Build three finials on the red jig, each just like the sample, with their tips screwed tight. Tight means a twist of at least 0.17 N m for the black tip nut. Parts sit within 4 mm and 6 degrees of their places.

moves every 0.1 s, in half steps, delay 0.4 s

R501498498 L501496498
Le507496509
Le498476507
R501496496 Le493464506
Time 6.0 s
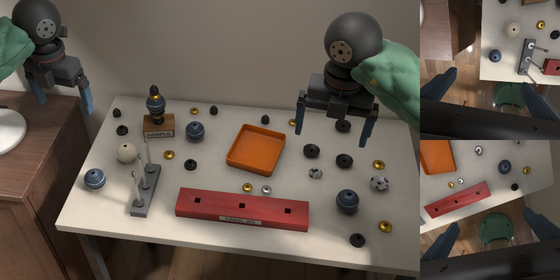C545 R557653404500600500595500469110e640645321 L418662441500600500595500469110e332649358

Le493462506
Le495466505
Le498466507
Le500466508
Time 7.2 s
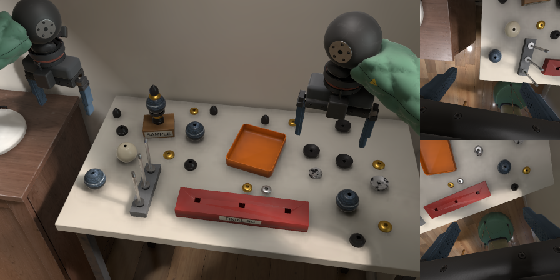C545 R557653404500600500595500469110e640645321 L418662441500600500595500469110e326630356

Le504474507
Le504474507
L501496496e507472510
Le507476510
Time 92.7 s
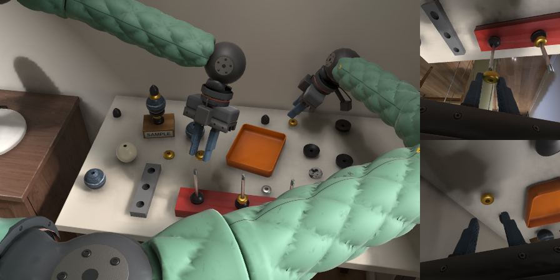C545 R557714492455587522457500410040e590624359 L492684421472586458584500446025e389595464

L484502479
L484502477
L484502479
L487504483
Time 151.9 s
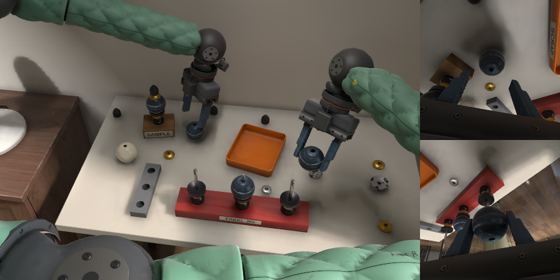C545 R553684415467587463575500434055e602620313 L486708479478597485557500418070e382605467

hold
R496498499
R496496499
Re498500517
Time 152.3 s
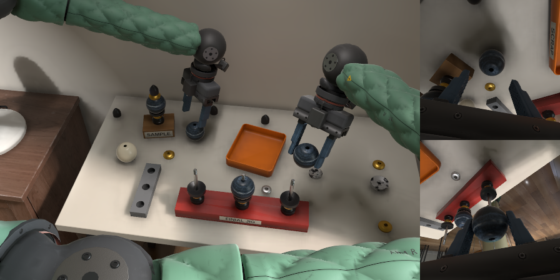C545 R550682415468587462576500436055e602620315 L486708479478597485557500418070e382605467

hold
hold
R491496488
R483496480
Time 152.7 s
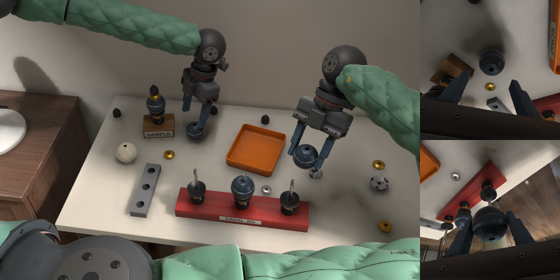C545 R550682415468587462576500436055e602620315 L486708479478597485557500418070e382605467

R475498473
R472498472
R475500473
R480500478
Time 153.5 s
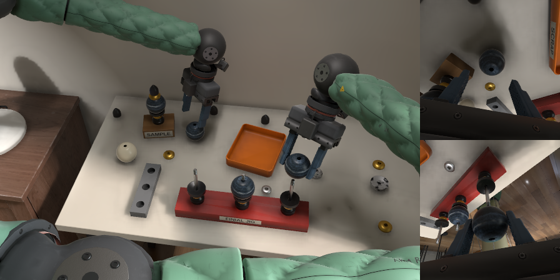C545 R544683409468587462576500436055e603620310 L486708479478597485557500418070e382605467

R498504499
R498506499
R498506499
R498506499
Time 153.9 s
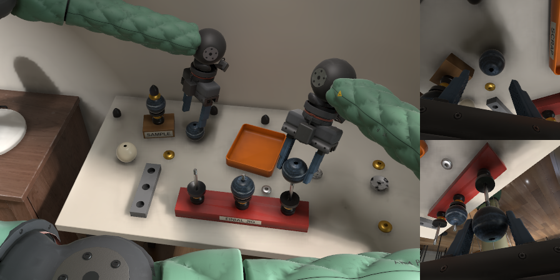C545 R543685407468587462576500436055e603620309 L486708479478597485557500418070e382605467

hold
hold
hold
hold
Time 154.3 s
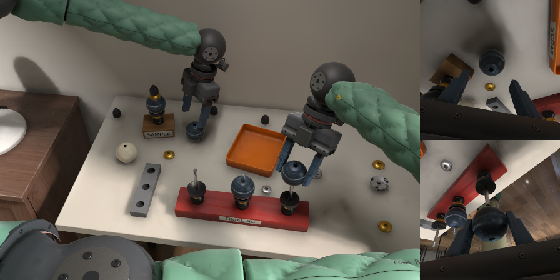C545 R543687407468587462576500436055e603621310 L486708479478597485557500418070e382605467

R498516499e500502515 L498516499
R498538499e499508519 L498536499
R498554499e498514523 L498552499
R498556499 L498550500
R498546499 L496544501
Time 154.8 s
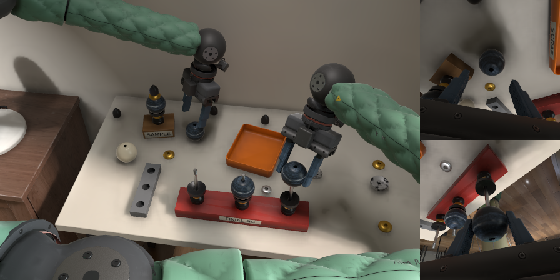C545 R543688407468587462576500436055e603621310 L486708479478597485557500418070e382605467

R498530499 L496530499
R497518497 L497518497
R497506497 L497508497
R498500499
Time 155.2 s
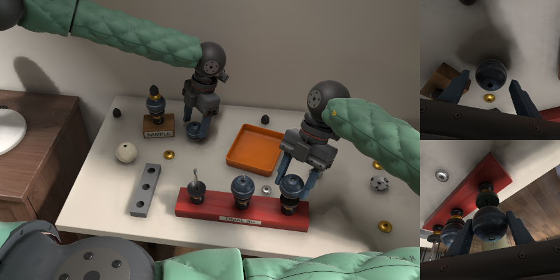C545 R543700407468587462576500436055e602623311 L486719479478596485557500418070e383612467

hold
L498498500500500500475
hold
hold
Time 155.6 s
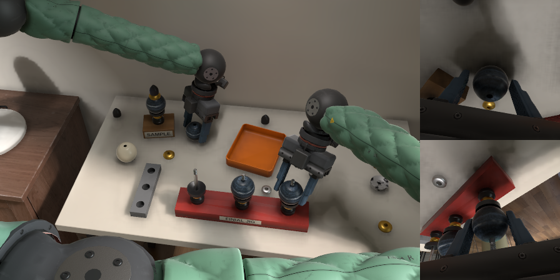C545 R543704407468587462576500436055e602624312 L486723479478597485557500418070e384615467

hold
hold
hold
hold
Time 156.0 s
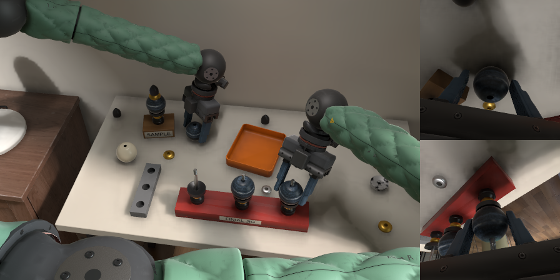C545 R543704407468587462576500436055e602624312 L486723479478596485557500418060e384615467

hold
R498496499500500500515
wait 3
R506486507500502500500 L499484494500498500500
R517468520501504498500e498502517 L499458488e508486498
R539452534503506495500e499488519 L502436468502492500500e501470498
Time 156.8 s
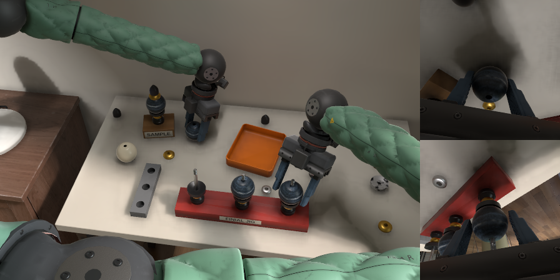C545 R543704407468587462576500436071e602624312 L486723479478596485557500418055e384615467

R562446540507508494500 L505428439500484500500e500466498
R584456531508510492500 L508432416500478500500e503468497
R597482509510512491500 L508434409500476500500e505470497
R602512487510512489476 L510436407498474500500e509472496
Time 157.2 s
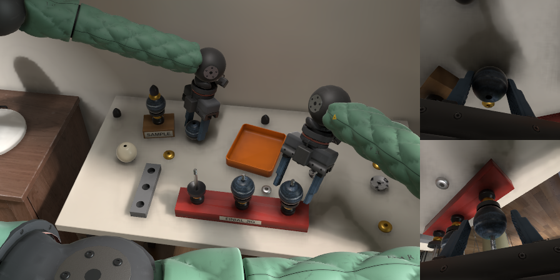C545 R545701409468587463576500434070e602624312 L486720478478596485557500418055e383613467

R596534470508512490500 L510436407498474500500e507468494
R590546463508512490500 L510436407500476500500e511468493
R585550460508512490500 L508436409500476500500e513470493
R586550458510512489500 L508436407498474499500e515470492
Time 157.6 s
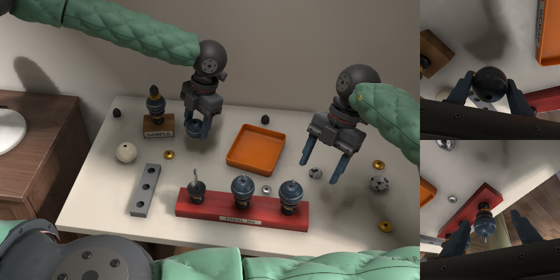C545 R562694415469590470571500429070e603621309 L488706463481597483568501427055e381603467

R586550458508512490500 L508436407498474499500e518466489
R581544459508512490500 L509440411498476500500
R562534468506508492500 L508448426500480500500
R542522477505506495500 L504466450500486500500
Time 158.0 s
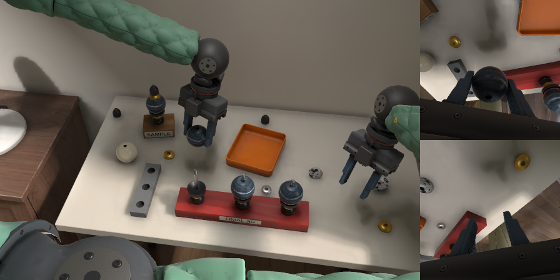C545 R582703409473594478564500423046e603621297 L490694444484597480580501440055e381594466

R515508492 L499488478
R500500500500500498500 L495502495
R496496501 L496504501
L496502501
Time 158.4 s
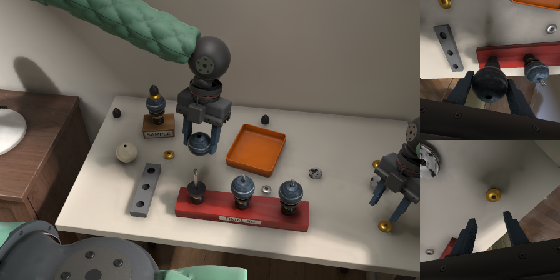C545 R598713401477596485558500418046e602621288 L493683426488597477589500455055e382585463

L498500499
hold
hold
L498496499
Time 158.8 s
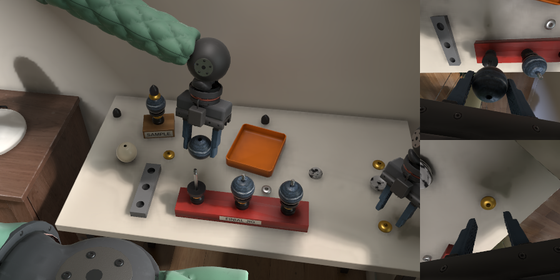C545 R601715400478596485557500418046e602621287 L493682423489597477590500457055e382585463

hold
hold
hold
L492498485
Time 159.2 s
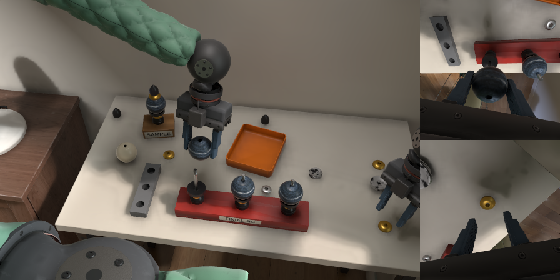C545 R601714400478597485557500418046e602621287 L493683423489597477590500457055e383585463

L485498473
L482500469e512502497
L485502471
L488504478
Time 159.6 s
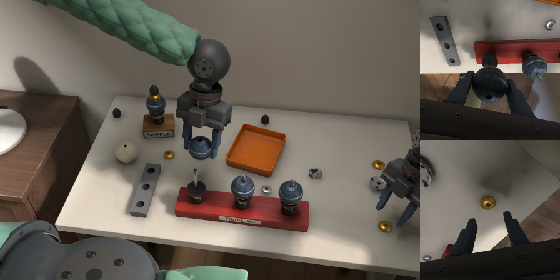C545 R601714400478597485557500418046e602621287 L493683423489597477590500457055e383585463

L493504487
L494504493
L497504497
L498506499
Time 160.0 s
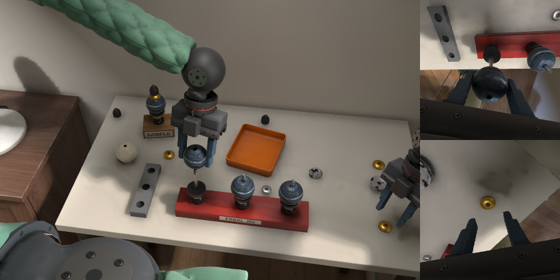C545 R601714400478597485557500418046e602621287 L490684418489597477590500457055e382584463

L498506499
L498506499
L498506499
hold
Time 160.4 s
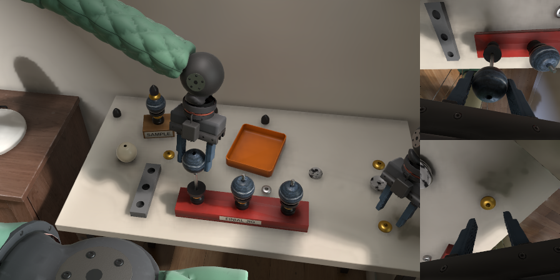C545 R601714400478597485557500418046e602621287 L489686417489597477590500457055e383585463

hold
hold
R498518499 L498516499
R498540499 L498538499e521530501
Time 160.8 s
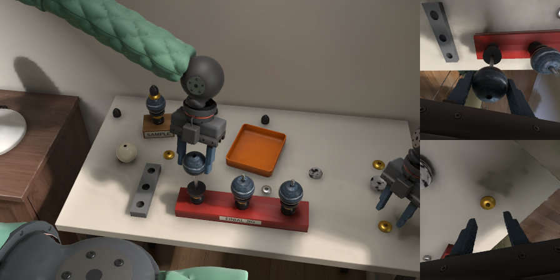C545 R601714400478597485557500418046e602621287 L489688416489597477590500457055e383586464

R498548499 L498556499e523542502
R498538500 L498556500e521544503
R498524499 L498548499e517544504
R496510499502500500475 L498532499e518530500
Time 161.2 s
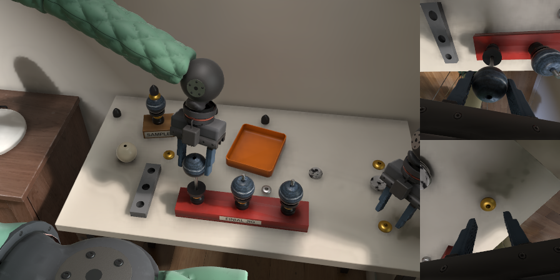C545 R601717400478597485557500418046e602622287 L489691416489597477590500457055e383587464

R497500497 L497518497
R497498497 L498506499
L498500499
hold
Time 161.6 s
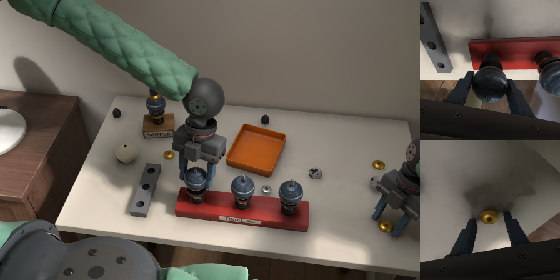C545 R601725400478596485557500418046e602623290 L489701417489597477590500457055e386594464

hold
hold
hold
L498498499500500500515
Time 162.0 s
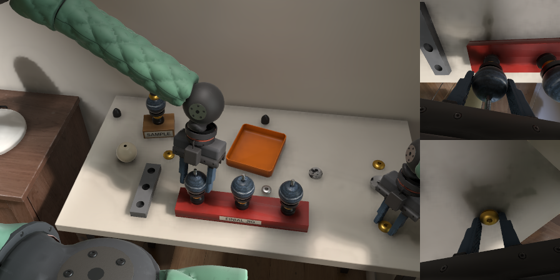C545 R601726400478597486557501418031e602624290 L489704416489597477590500457055e387595464

hold
hold
hold
R494480500 L499484502
R488456501500498498500 L502460508501496498500
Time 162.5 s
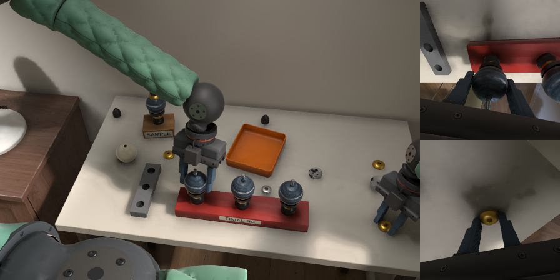C545 R601726400478597486557501418031e602624290 L489704416489597477590500457058e387595464

R468436504500492498500 L504430516503494497500
R437430512500484500500 L506410523505492497500e492454494
R416432517498478500500 L501408539508488498500e486448493
R410438518498476500500 L492424558511482495500e474450494
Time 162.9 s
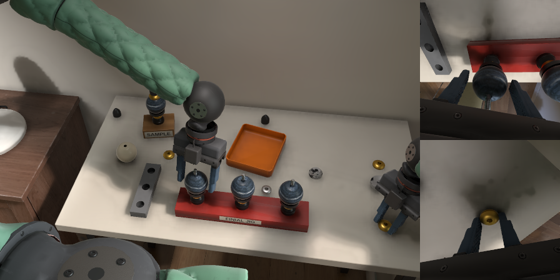C545 R600724400479597486557500418031e602624290 L490703417489597477590500457070e387595464

R408440519500476500500 L477462574513480495500
R408438521500476502500 L464510577514480497500
R406436519500474502500e502492551 L457548575512482497476
R408438519498474500500 L455566569510484498500
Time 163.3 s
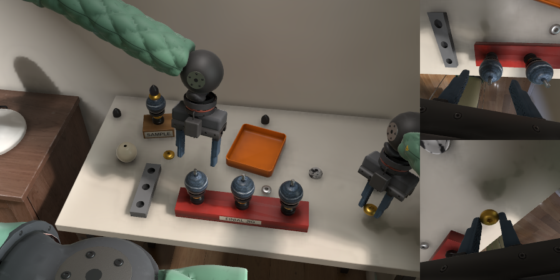C545 R587710403481597483567500426031e602621289 L491686424492598481593500464070e382584463

R410438518500476500500 L456570563510486498500
R405438517500476500500 L453574561512486497500e482534511
R417442514500478500500 L455570561512486497500e485528508
R427448514500480500500 L453570561510484500500
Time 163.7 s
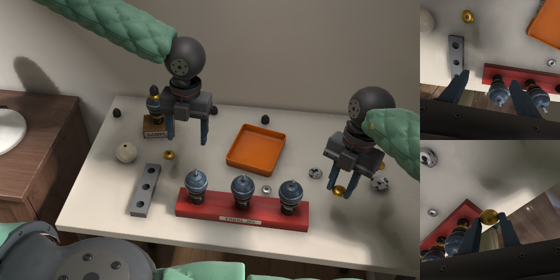C545 R568698407484597480579500439031e603620295 L484689440497599488597500478070e372581464

R451466508499486502500 L458562556508486500500
R476482504 L467548543508490500500
R494496500 L478532528506494499500
R500502498 L490514511504498499500
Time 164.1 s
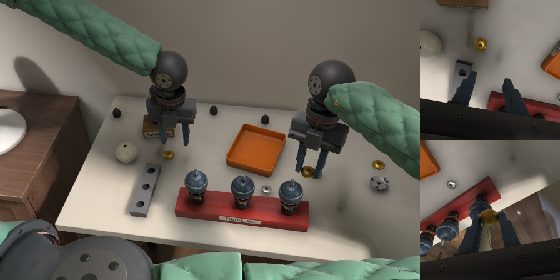C545 R550686411489597478588500453031e603619305 L474705453500600495599500488046e366586466

R500504498 L496500501
R498504499
R498502499
R496500501
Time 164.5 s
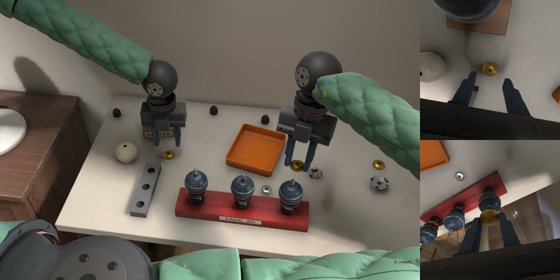C545 R546684412489596476590500457031e603618309 L469715462500600499600500495046e362591468

hold
R498498499
hold
hold
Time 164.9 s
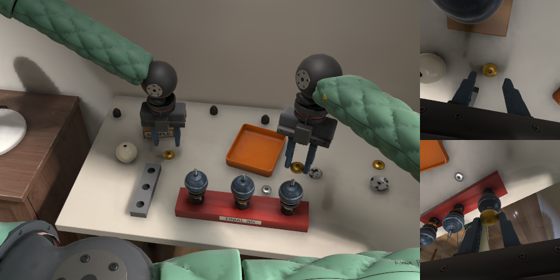C545 R546685412489597476590500457031e603619309 L469715462500600500600500495046e362591468

hold
R494498491
R489500482
R486502477
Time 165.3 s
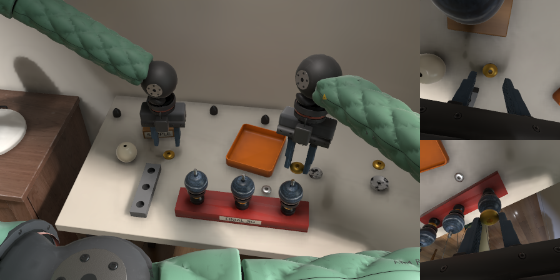C545 R546685412489597476590500457031e603619309 L469715462500600500600500495046e362591468

R488504478
R492504484
R494504491
R495506497
R496506499
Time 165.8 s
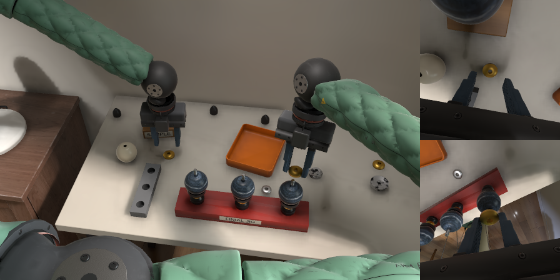C545 R544686409489597477590500457031e603619307 L469715462500600500600500495046e362591468

R498506499
R498506499
R498506499
R498506499
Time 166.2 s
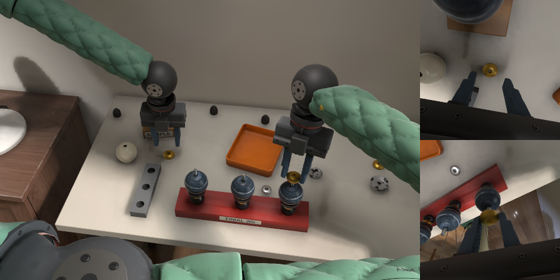C545 R543688407489597476590500457031e603620306 L469715462500600500600500495046e362591468

hold
hold
hold
R498508499 L498518499
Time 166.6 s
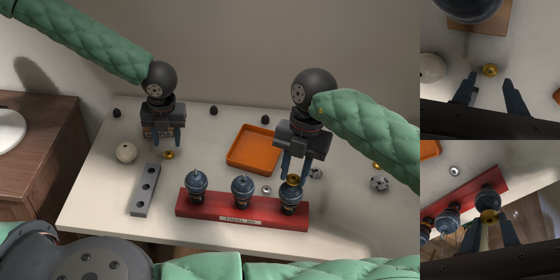C545 R543690407489597476590500457031e603620306 L469715462500600500600500495046e362591468

R498518499 L498540499e524536504
R498518499 L497548497e526538504
R498508499 L500538498e521534503
R497502497 L498528499
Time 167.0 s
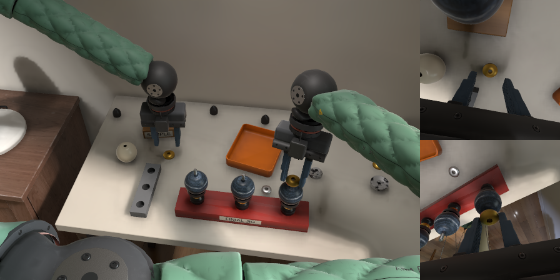C545 R543691407489597476590500457031e603620306 L469715462500600500600500495046e362591468

L498510499
L498500499
L498498499
L498498499500500500475
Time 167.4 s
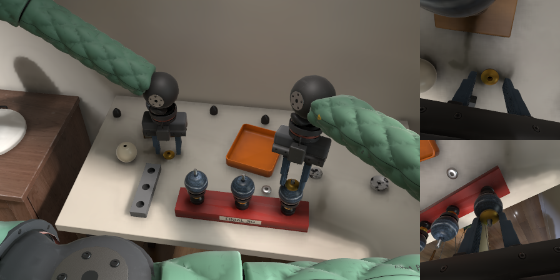C545 R544694407489596476590500457031e603621307 L469724461500600500600500495046e365596469

hold
hold
hold
hold
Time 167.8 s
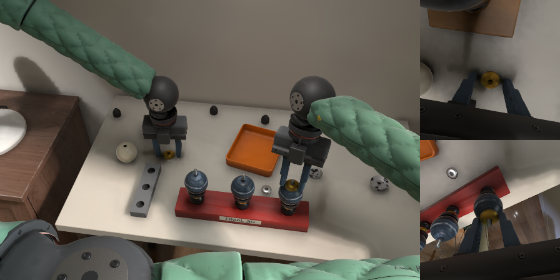C545 R543694407489597477590500457031e603621307 L469726461500600500600500495046e365597469

hold
R498498499500500500515
hold
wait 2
R501482504501502498500 L499482496
